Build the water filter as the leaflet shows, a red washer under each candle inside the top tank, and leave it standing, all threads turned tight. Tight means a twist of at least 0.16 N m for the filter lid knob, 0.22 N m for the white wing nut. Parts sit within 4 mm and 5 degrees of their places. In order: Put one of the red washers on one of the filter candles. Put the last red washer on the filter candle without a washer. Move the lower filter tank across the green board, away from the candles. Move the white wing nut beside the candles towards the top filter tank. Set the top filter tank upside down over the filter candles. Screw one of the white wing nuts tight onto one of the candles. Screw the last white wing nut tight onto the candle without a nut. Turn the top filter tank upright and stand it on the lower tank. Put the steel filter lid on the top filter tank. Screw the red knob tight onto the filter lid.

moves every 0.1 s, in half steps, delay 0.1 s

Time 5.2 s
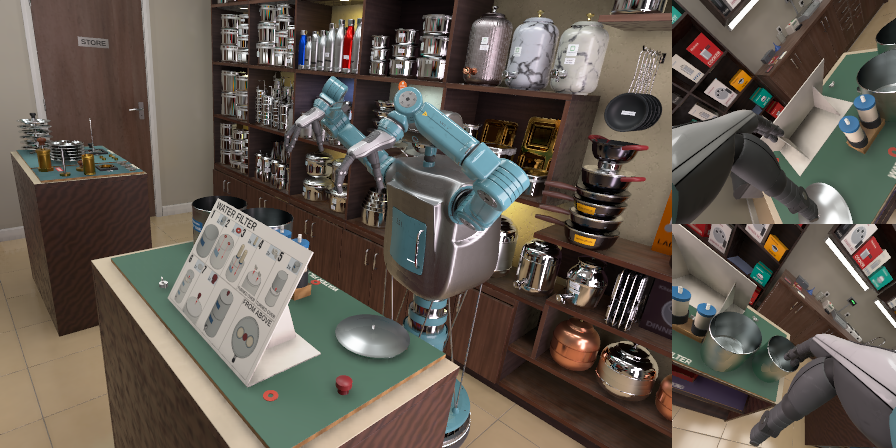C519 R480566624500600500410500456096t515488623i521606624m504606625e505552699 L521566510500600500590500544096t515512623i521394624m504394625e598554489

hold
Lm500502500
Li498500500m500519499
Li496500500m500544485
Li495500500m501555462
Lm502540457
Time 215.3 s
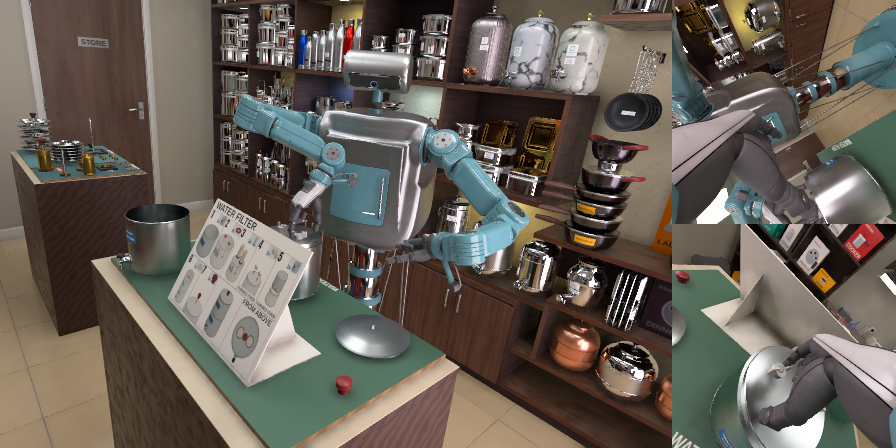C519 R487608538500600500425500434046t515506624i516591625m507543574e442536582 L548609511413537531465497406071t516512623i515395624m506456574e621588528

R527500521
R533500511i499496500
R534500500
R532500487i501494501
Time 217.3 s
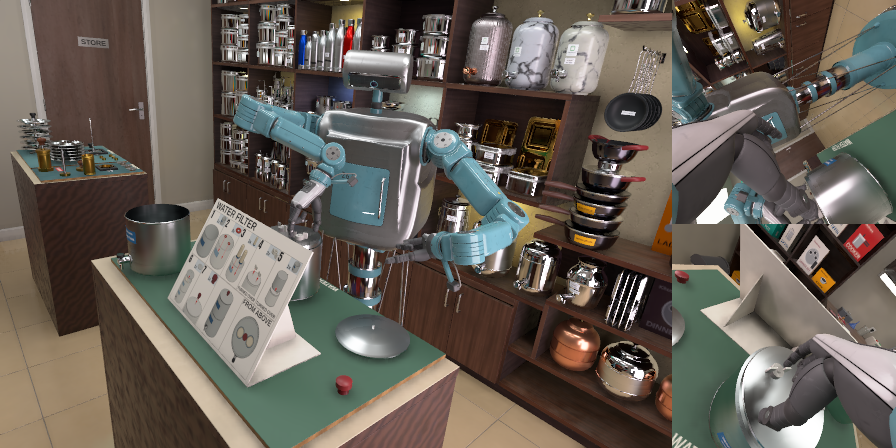C519 R487608536500600500425500434046t515506624i515591625m507543574e443536581 L548609511413537531465497406071t516512623i515395624m506456574e621588528

Ri501498500
hold
R500500500
hold
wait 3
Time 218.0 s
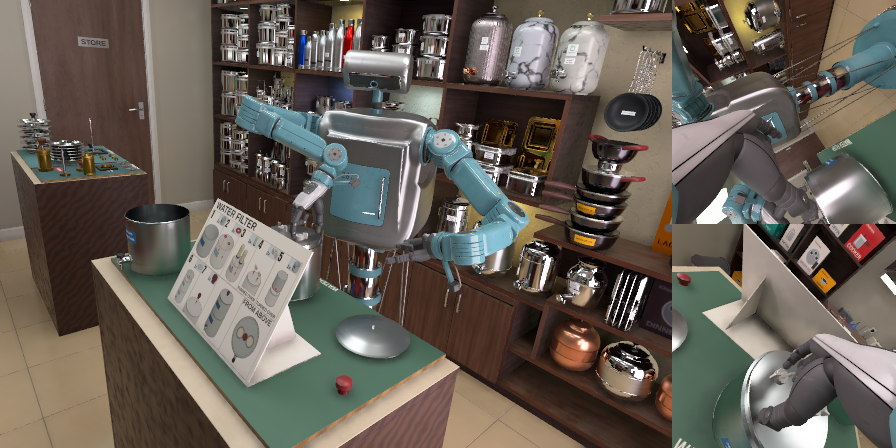C519 R488608534500600500425500434045t515506624i515588625m507543574e444537580 L548609511413537531465497406071t516512623i515395624m506456574e621588528

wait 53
Rt500502500i500496500
Rt500505500i500493500
R500502500t500505500i500493500
Rt500505500i500499500
Rt500504500
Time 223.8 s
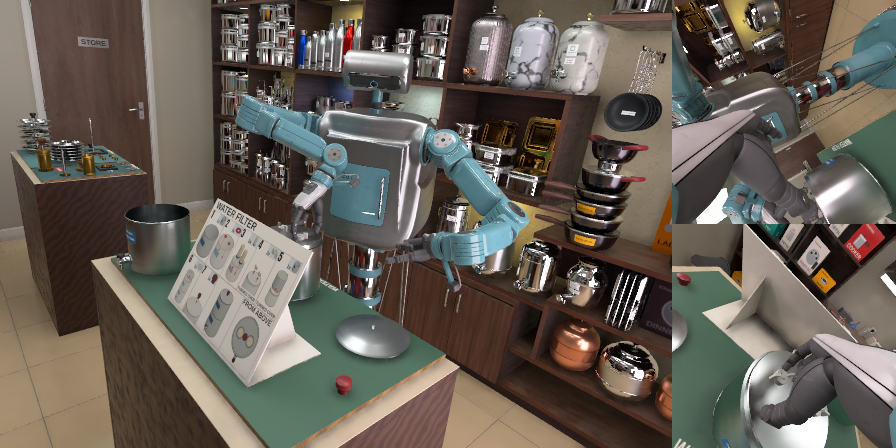C519 R488608534500600500425500434038t515510624i515583625m507543574e444537580 L548609511413537531465497406071t516512623i515395624m506456574e621588528

Rt500504500
Rt500503500
Rt500503500
Rt500503500
Rt500503500
Rt501503500
Rt501503500
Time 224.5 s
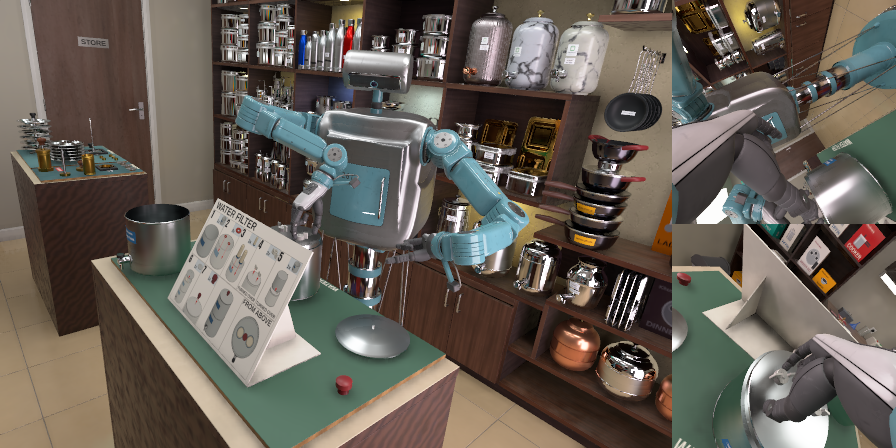C519 R488608534500600500425500434032t515517624i515584625m507543574e444537580 L548609511413537531465497406071t516512623i515395624m506456574e621588528

Rt500503500
Rt500503500
Rt500503500
hold
Rt500503500
hold
Rt500503500
hold
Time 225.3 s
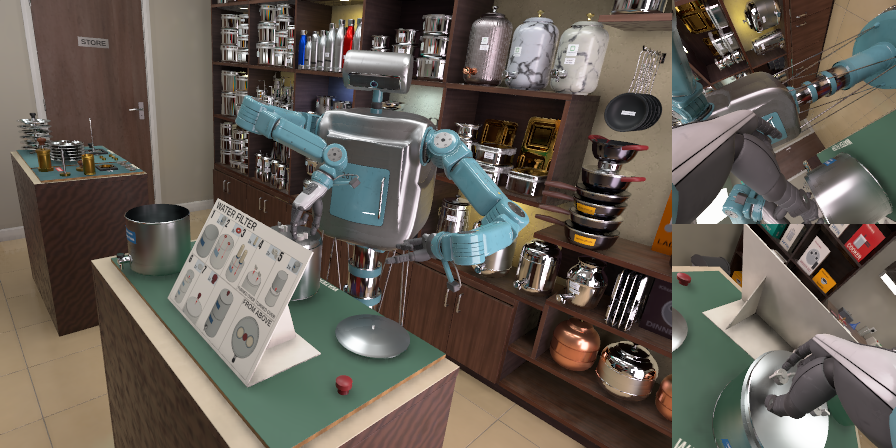C519 R488608534500600500425500434025t516523624i515584625m507543574e444537580 L548609511413537531465497406071t516512623i515395624m506456574e621588528

Rt500503500
hold
Rt500503500i500499501
hold
Rt500502500
Rt499502500i500501500
Rt499502500
Rt500503500
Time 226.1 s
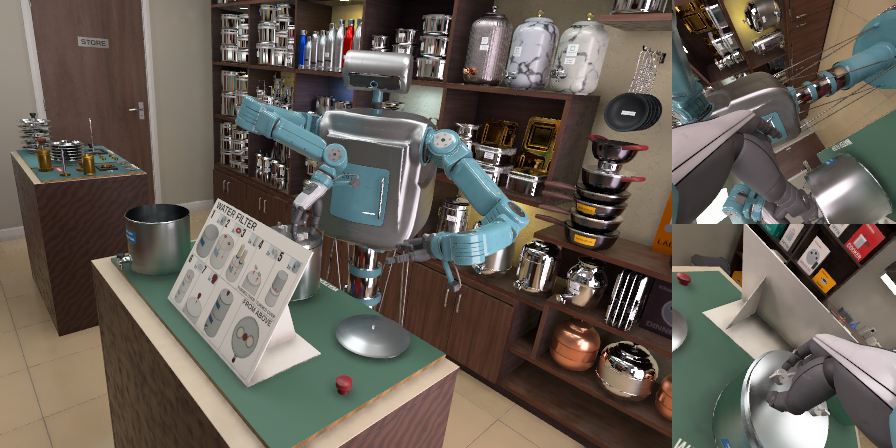C519 R488608534500600500425500434020t515529624i515585626m507543574e444537580 L548609511413537531465497406071t516512623i515395624m506456574e621588528

hold
Rt500503500
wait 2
Rt500502500
Rt500502500
Rt500502500
Rt500502500
Rt500502500
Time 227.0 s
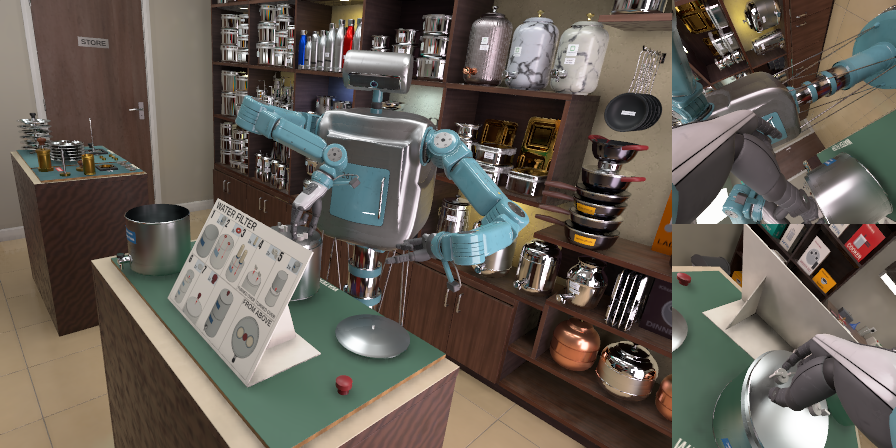C519 R488608534500600500425500434015t516535624i515586626m507543574e444537580 L548609511413537531465497406071t516512623i515395624m506456574e621588528

Rt500502500
Rt500502500
Rt500502500
Rt499502500
Rt499502500
Rt500502500
Rt500503500
hold
